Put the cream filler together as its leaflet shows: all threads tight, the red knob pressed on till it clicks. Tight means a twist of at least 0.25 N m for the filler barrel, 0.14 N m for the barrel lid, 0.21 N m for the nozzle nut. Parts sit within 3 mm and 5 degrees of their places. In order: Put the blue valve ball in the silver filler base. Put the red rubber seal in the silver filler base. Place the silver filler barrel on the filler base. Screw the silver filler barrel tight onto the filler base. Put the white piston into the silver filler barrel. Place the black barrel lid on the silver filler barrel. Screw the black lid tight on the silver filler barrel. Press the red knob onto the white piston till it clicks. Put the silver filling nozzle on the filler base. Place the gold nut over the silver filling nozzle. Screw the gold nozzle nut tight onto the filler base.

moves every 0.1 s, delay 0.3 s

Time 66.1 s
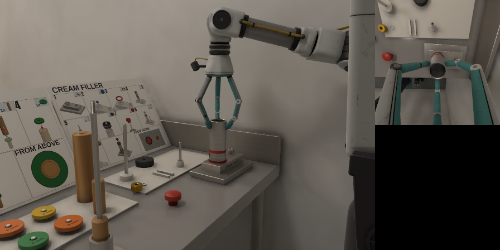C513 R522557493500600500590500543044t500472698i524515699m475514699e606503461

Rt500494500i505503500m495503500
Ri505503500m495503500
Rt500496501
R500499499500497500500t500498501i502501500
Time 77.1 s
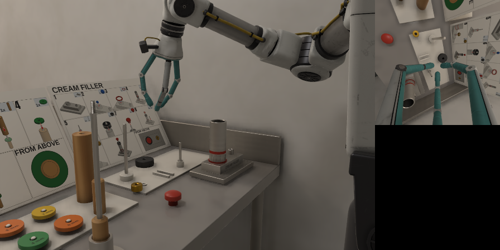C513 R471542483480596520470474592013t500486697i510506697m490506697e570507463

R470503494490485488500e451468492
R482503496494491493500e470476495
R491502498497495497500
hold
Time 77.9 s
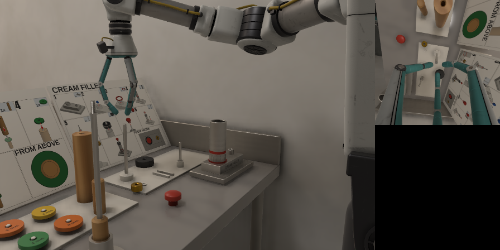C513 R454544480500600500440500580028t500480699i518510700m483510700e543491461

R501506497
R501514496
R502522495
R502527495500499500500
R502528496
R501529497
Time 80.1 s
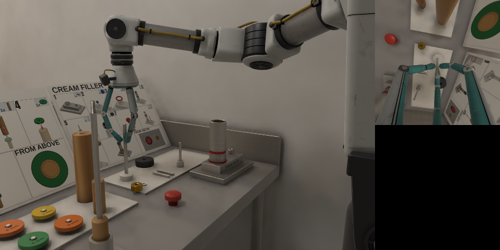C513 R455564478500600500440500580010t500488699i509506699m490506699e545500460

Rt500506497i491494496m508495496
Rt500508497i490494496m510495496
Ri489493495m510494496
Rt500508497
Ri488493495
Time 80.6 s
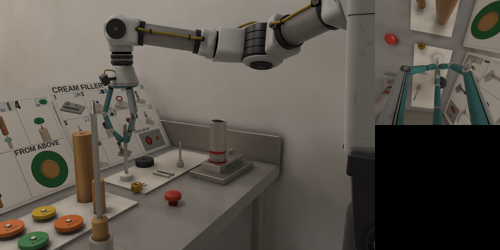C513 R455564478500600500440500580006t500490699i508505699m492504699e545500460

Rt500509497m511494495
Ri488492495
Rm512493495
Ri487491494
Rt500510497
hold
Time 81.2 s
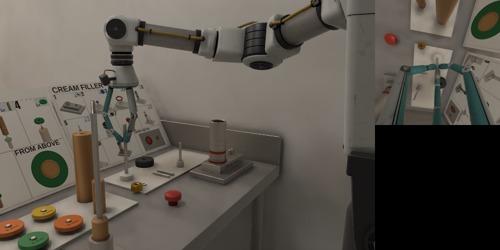C513 R455564478500600500440500580005t500491699i508505699m493504699e545500460

hold
Rt500511496i486491493m513493494
Rm513492494
Ri485490493m514492494
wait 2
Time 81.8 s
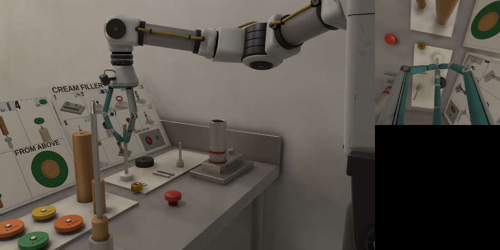C513 R455564478500600500440500580005t500491699i508504699m493504699e545500460

R500492499
R502485499
R510470501501497500500e508487507
R521457503501494500500e518481512
R535448506500490500500e530477517
R545446509500488500500e539477518
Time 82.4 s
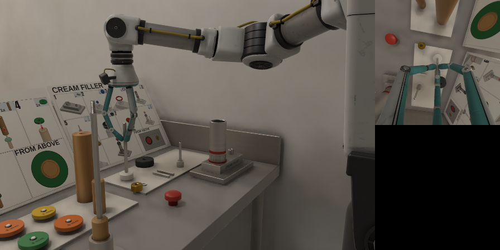C513 R455563479500600500440500580005t500491699i507504699m493504699e545500460

R553448510500485500500e547468520
R557451511500484499500e552469517
R560453511500483499500e552468515
R561456511499483499500e556469511
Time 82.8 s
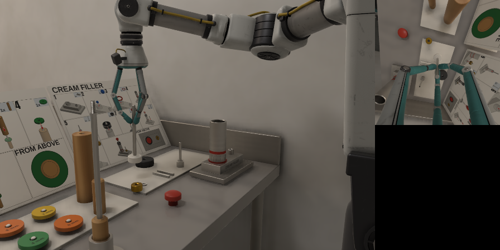C513 R463549480499600501433499574005t500491699i507504699m493504699e553494464

R562459512499482499500e555469508
R563460512499482499500
R565463512499481499500
R566466512499481499500
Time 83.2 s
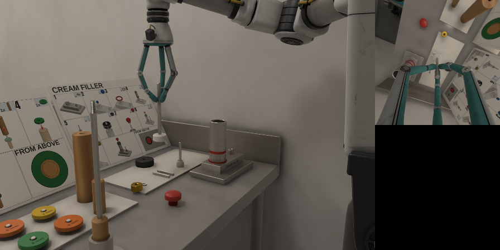C513 R484533485499600501420499560005t500491699i507504699m493504699e575481470

R566471513500481499500
R564478512500482499500
R552488510500485500500
R538497506500489500500
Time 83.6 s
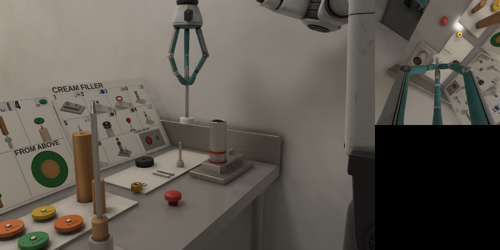C513 R501523489500600500410499544005t500491699i507504699m493504699e588477470

R522503503
R511505500500497499500
R504504499
hold
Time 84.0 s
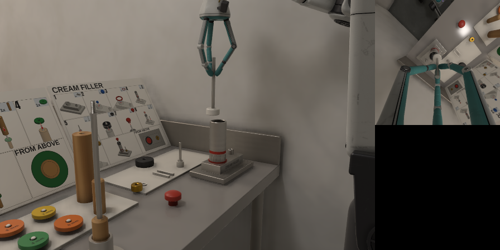C513 R519519492499600500404499528005t500491699i507504699m493504699e603474467

hold
hold
hold
Rt500512495i486489493
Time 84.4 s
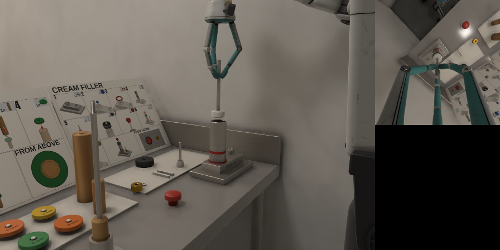C513 R521521493500600500403500526005t500491699i507504699m493504699e606474467

R501500499499500500500
R501502500498500499500
R501503500
R500504499
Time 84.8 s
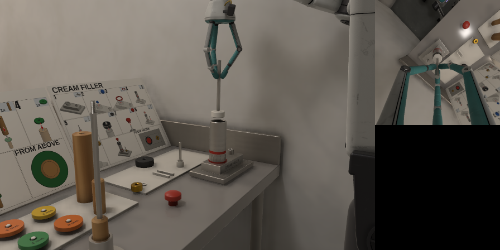C513 R521521493500600500403500526005t500491699i508504699m493504699e606474467

R500505498
R500505498
R500505498
R500505498
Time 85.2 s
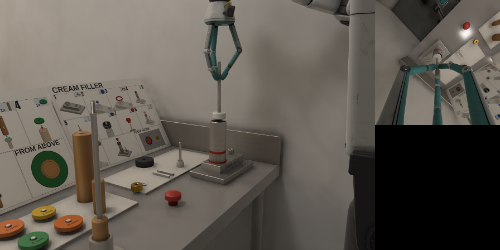C513 R522522493501600498403501526005t500491698i508504699m493505699e605475467

R500505498
R500505498
R501505498
R501504498
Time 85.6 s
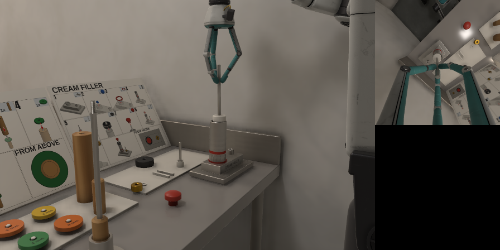C513 R522525493501600498403502526005t500491698i508504699m493505699e605475467

hold
Rt500511496i485489493m514491494
hold
hold
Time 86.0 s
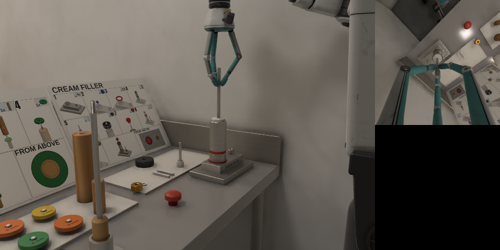C513 R522526493501600498403501526005t500491698i508504699m493505699e606476467

R500507498
R500516498
R500526498
R500532499
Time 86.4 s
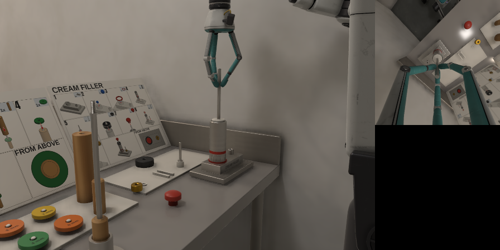C513 R522527493501600498403501526005t500491698i508504699m493504699e606476467

R500535499
R500534499
R500532498
R500530498
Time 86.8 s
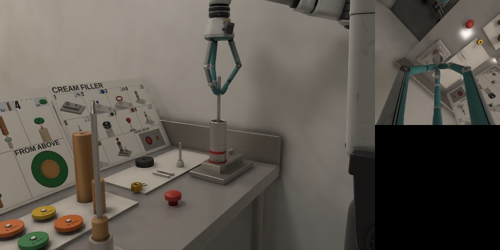C513 R522534493501600498403502526005t500491698i508504699m493504698e607477466

R501525498
R501520498t500509497i488492495m510493495
R501512498t500503499i496497499m503498499
Rt500499500i501500500m499500500
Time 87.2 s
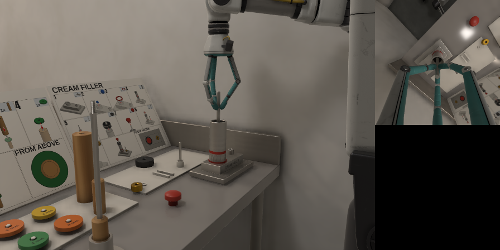C513 R521546493501600498403502526005t500491698i508504699m493504698e608480466

R500501498t500499500i501501500m499501500
Rt500499500i502501500m499501500
Rt500498500m498501500
Rt500494500i506503500m494503500
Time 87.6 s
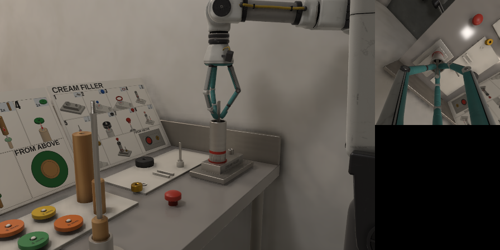C513 R522550493501600498403502526007t500489699i509504699m492504699e608481466

Rt500491500i508505500m492505500
Rm493504500
hold
Rt500499501i501501500m498501501
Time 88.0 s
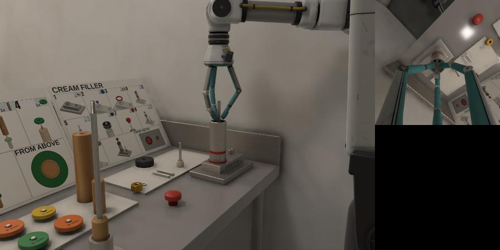C513 R522550493501600498403502526021t500482699i515508699m486508699e608481466

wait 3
R500491498
R500481499
R499464499501499501500
R497451499503498502500e500488501
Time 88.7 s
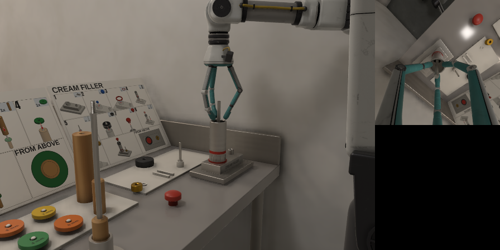C513 R522550493501600498403502526030t500478700i518510699m481511700e608481466

R488450500508493504500e500487501
R479458501514488507500e498491501
R468474503520481509500
R459490506524476510500t500498500i502502500m498501500
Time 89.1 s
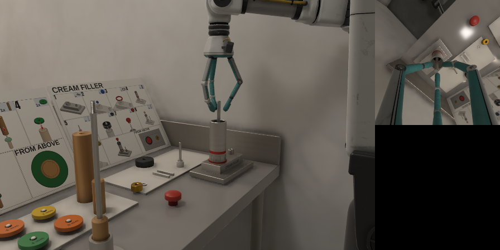C513 R521542494500600499403500525030t500478700i518510699m481511700e608479466

R450506508526472509500t500492500i507504500m493504500
R443520510525469507500t500487500i512507500m489507500
R438531512520467503500t500484500i514508500m486508500
R437538514513467498500t500484500i514508500m486508500
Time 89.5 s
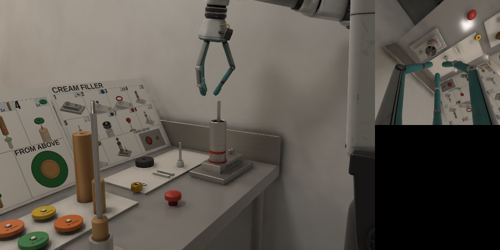C513 R510532497489597519401488504032t500477700i519511699m480511700e607478466

R438543516505468492500
R440547517498469488500i505503500e434519505
R443550518491471484500e419514502
R448551516487474483500
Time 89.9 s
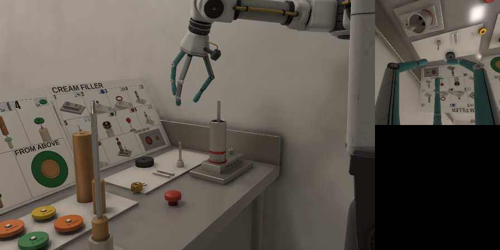C513 R491541502478592532406489468071t500457700i536521700m464521700e595485468

R454552514485477483500
R461552511486480484500
R470550507488485488500
R478547504491489490500
